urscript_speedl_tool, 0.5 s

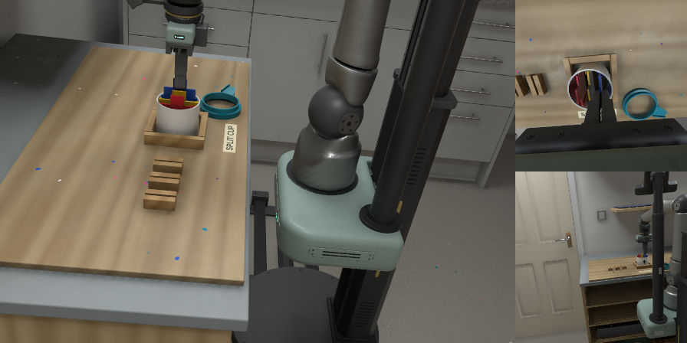R -95 454 966, 0 100 0, -1 0 100, 2. Camera 569, 6 55 83, 99 -12 0

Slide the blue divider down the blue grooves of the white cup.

speedl(in_tool([-0.001, 0.001, 0.031, 0.00, 0.00, 0.00]), a=5)
rq_move(255)
